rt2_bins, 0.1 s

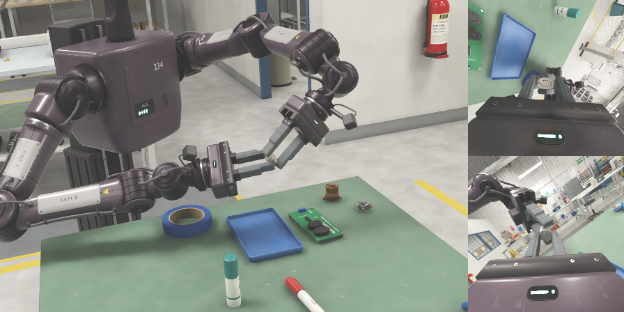R 553 -112 174, 81 57 16, 56 -66 -50, 23. L 568 -108 182, -39 -66 -64, -11 -66 74, 43. Camera 1151 -1025 620, -56 74 -37, 82 57 -7

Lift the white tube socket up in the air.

0 128 128 128 128 128 128 254 128 128 128 128 128 128 178
